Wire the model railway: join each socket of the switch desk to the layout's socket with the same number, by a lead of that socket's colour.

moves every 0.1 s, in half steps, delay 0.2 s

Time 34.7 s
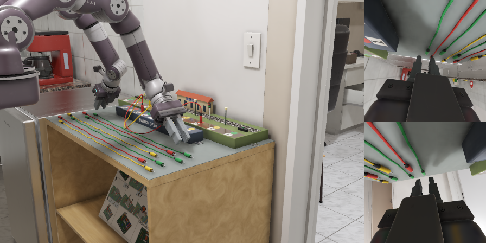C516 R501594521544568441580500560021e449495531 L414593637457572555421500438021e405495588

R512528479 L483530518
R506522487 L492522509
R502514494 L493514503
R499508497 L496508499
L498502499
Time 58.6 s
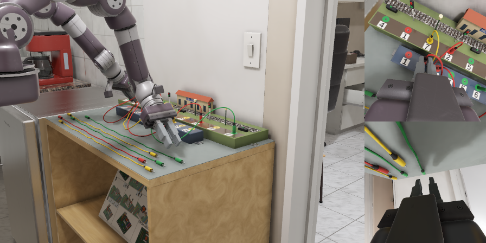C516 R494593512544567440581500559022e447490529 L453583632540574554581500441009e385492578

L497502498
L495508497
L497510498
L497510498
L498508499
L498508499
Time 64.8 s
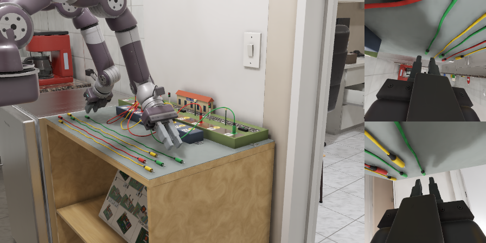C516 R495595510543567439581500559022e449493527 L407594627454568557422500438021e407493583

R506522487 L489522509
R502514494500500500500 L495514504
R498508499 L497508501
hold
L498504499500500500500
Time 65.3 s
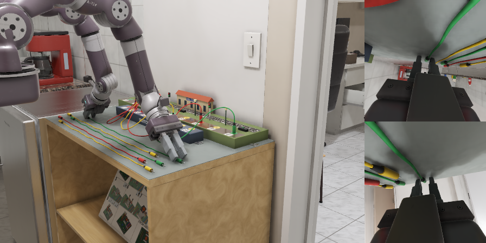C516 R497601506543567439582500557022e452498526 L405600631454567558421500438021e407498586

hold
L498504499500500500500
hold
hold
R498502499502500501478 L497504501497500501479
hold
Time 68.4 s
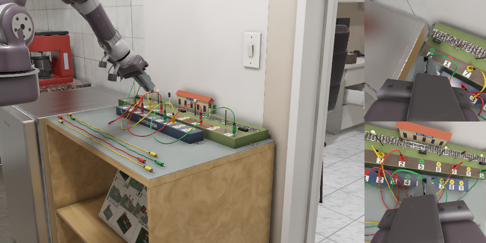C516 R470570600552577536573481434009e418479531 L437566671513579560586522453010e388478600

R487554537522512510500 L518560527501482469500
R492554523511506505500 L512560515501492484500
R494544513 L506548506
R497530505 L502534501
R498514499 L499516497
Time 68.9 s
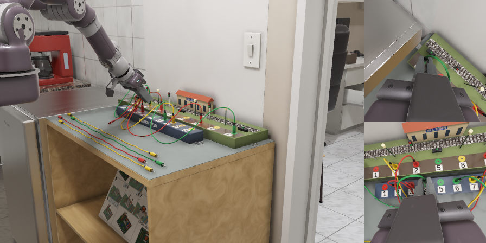C516 R468583610550575543566499425009e418496535 L442581679522575563594500467010e389496603

hold
L499498494
hold
hold
hold
hold
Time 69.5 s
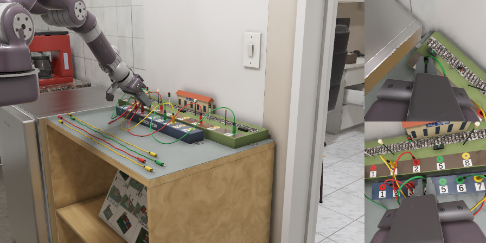C516 R468585610550575544566500425009e418498535 L442583679522575563594500467010e389498603

R501498496 L499498494
hold
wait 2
R497504498 L498502499
R497508498 L497506498
R497510498 L497508498501500498500
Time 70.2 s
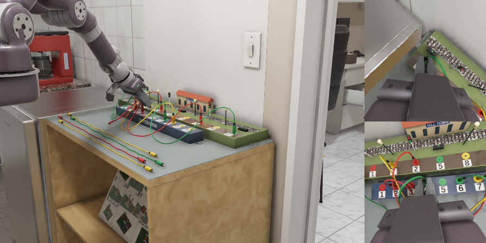C516 R468586610550575544566500425009e418498535 L442584678522575563594500467010e389499603

R498510496 L498508496
R499510497 L499506497
R499508497 L499506497
R499506497 L499506497
R499506497 L498504496
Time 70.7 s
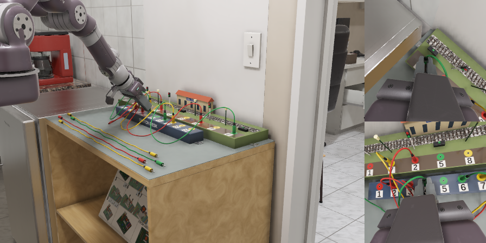C516 R467589610550575544566500425009e418501536 L441586678523574563594500467010e388501603

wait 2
L499500497
hold
R499502497 L499502497
R499508497 L499508497
R499516497 L498514496497500501500
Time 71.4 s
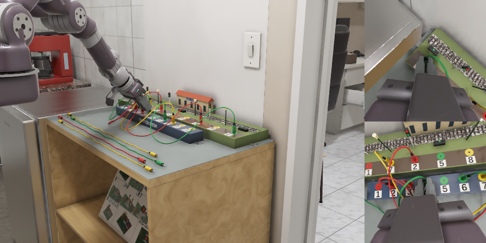C516 R467589610550574544566500425009e418502535 L441587678523574563594500467010e388502603

R499520497499500502500 L498520496
R499522494498500503500 L498526496496500502500
R499524494 L498524496
R501524496 L498528496
L496528495493500503500
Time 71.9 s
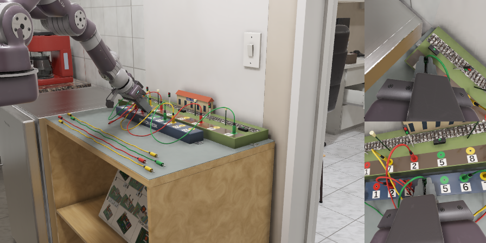C516 R467592610550574544566500425009e418505536 L441589678522574564594500467010e389505604

hold
hold
L495526497
L495526497
L495528497
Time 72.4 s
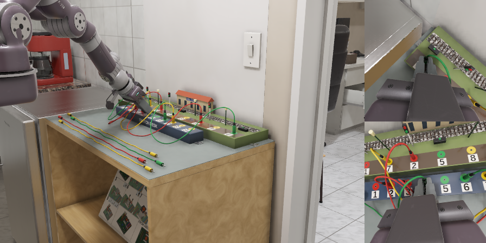C516 R467592610551574545566500425009e418505536 L441589678522574564594500467010e389505604

L495530497
hold
hold
hold
R499514494 L496516495497500501500
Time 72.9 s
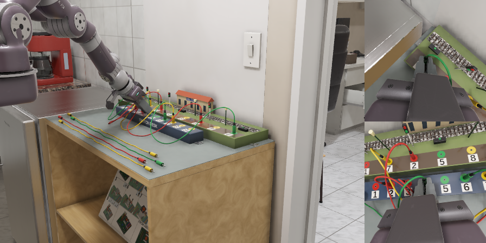C516 R467592610551574545566500425009e418505536 L441590679522574563594500467010e389506604

R498508496499500502500 L498508496
R498502496 L498502496497500501500
R499498497499500502512 L499496497497500501511
hold
hold
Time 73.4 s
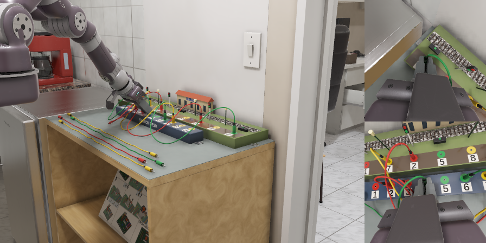C516 R467592610551574544566500425009e418505535 L441590678522574563594500467017e389505603

hold
hold
hold
R498496496 L499494494
R494486491 L494482487
R489472483498498499500 L488466478502502501500
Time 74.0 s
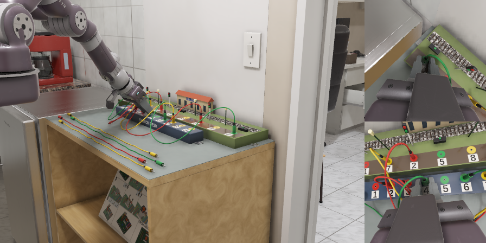C516 R467592610550574544566500425021e418504535 L441590678522575563594500467021e389504603

R484452466497496498500 L478448461502506508500
R481438449491494496500 L467434449502510516500
R483436436478486490500 L458434443502520530500
R487444426465478484500 L453446445502530544500
R494454419454472479500 L451458448501536553500
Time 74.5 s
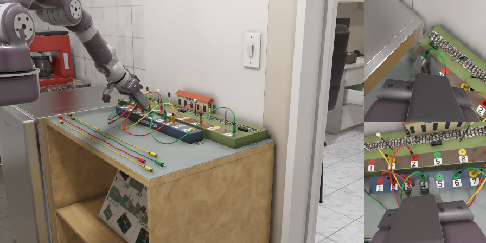C516 R464581602550575543569495428021e415490528 L436579670521575563592507461021e384488597

R500462413445470478500 L449466450499540559500
R503470408440468479500 L447474450498542561500
R503476406438470481500 L444480451498542561500
R505484402438472485500 L442486450496542560500
R509490400437472490500 L441490451495544559500
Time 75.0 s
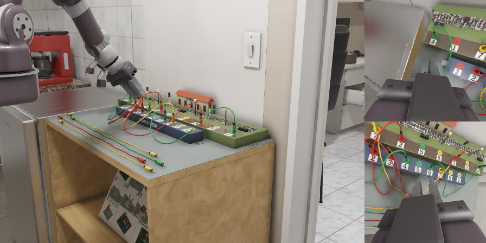C516 R463571581555580522580456460021e413472525 L423569657503581559560546434021e384472592

R512498402437474494500 L442496454492544559500
R514504403435476497500 L444502458491544561500
R514510406434478502500 L446510459489544560500
R515516409433480506500e511502512 L447514460487546559500e521498497
R515524412433480513500 L449520464486544560500
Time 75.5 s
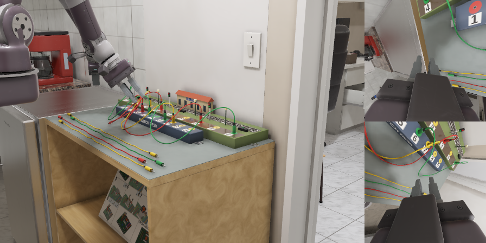C516 R465570556559580491581442510021e416466526 L408568646483580557501558419021e385466588

R517530417435482519500 L453524469485542559500
R518536426437482523500 L458532472483542558500
R518538437441482523500 L461534476481540557500
R516544443450484522500 L464542481481536554500
R513548451461486519500 L467548485482530548500
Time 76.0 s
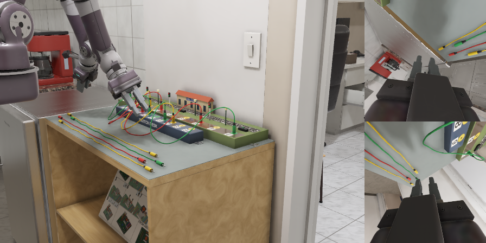C516 R470577535551574456582474551021e425475533 L396575638465574557443531424021e392471588

R512550460476490515500 L472554491488522533500
R512550467487496508500 L476556493494514520500
R507540478 L481546497496506509500
R503524488 L488530499
R500510493501498498500 L494514501
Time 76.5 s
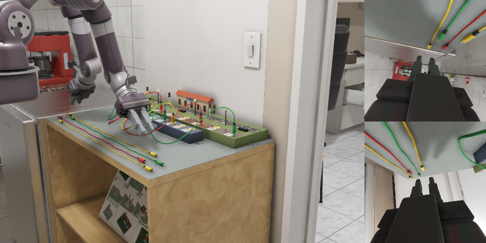C516 R474590525545567441579501562021e432489536 L389589635453567558422500437021e398486591

hold
hold
hold
R500500500
hold
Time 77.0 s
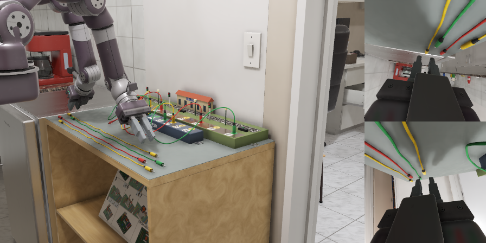C516 R474592524546567442578500562021e432490536 L388592636453567557422500437021e398487591

hold
L498498499
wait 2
R504506491 L493506507
R510514485 L486516514
R517524478 L479526520
R519530474 L478530522
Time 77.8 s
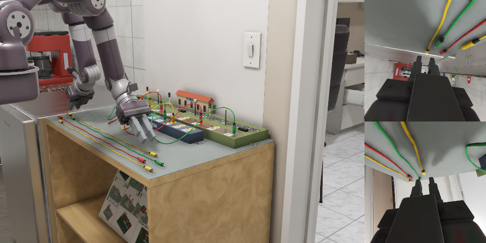C516 R475594523546567442578500562021e433491535 L387593637453567557422500437021e397489593

R514528478 L483526518
R506522487 L489520509
R502514494500498500500 L495514504
R499508497 L498508499
L499504497
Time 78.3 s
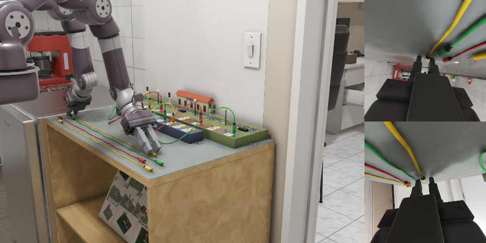C516 R478600519546567442578500562021e436497534 L383600642453567557423500437021e396495597

hold
hold
R498504499500500500479 L500504500500502500479
hold
L497504498497500501500
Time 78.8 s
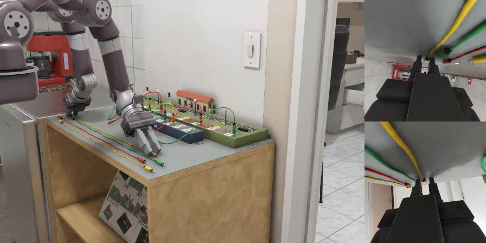C516 R478601518547567442578500563021e436498534 L383600642453567558422501437019e396495597

hold
R501496498503500499500 L501496496
R503480499 L506480492498500499500
R503454499508506496500 L520452484503496492500
R502430501516512491500 L537422474508490481500
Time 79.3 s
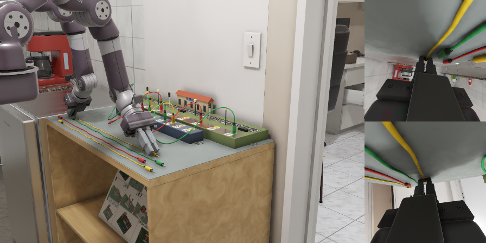C516 R479600518547567442578500563009e436496533 L384600641453567558422500437010e396494596

R504420501524518485500 L555406464512484467500
R508422503533526479500 L575406459515478452500
R513430506538532475500 L592416456513476444500
R515440510540534476500 L605428454510480442500
R517446511543534476500 L614438456507484442500
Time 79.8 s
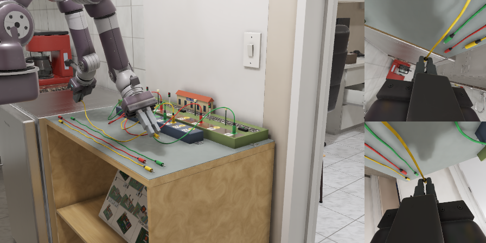C516 R480583520548572450585477548009e433477526 L398579633466573559434527430010e394472584

R517450514544534477500 L620448457503484445500
R519452515543534478500 L624456455499484444500
R522456517543536478500 L629464454494484443500
R524462521545536479500 L634472454491484446500
R524466521544536481500 L635478453488482446500
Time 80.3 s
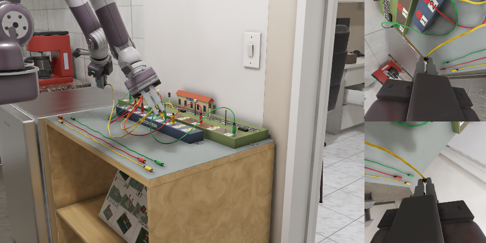C516 R485569523550579464585448505009e429465516 L428565622496581559467555423010e392463573

R525468524545536482500 L636486454484478444500
R527472525547536483500 L634494454481476446500
R529474529550538483500 L631502455478476447500
R529478529552540484500e503494488 L628510455476474446500
R529482529553538485500e504496491 L624520458472470445500
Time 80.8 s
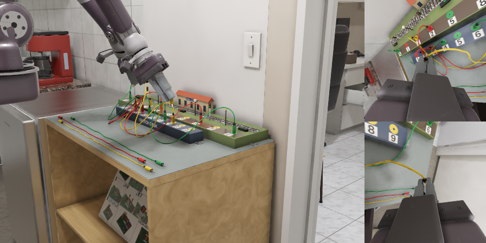C516 R493562530554582480569443454009e427462510 L463562610524583550509549413010e400469569

R529486529553538485500e498510484 L619530459468468443500e518542498
R526488529555538486500 L605540462468470447500
R524490528555538489500 L587546467471474457500
R522498524553534492500 L566552477481482468500
R521502523548530493500 L546558485489490481500
